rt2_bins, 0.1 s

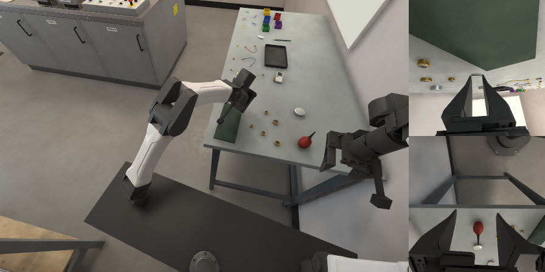R 324 -280 1015, 15 1 -99, -5 100 0, 75. L 592 52 886, 63 -30 -71, 43 90 0, 20. Camera 19 25 1493, 50 20 -84, 36 -93 0

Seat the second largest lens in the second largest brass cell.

0 128 128 128 128 128 128 1 121 114 128 129 129 121 196
